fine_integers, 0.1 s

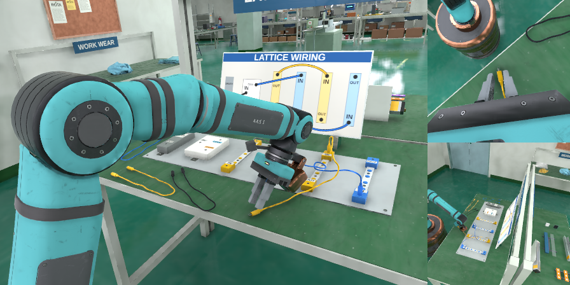R 642 -219 35, -40 35 -85, 66 75 0, 20. Camera -28 -393 503, 85 36 -39, 35 -93 -9
64190,-21917,3541,-9123,-24381,-2668,2015

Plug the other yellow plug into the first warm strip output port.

64200,-21931,2003,-9136,-24407,-2659,2014
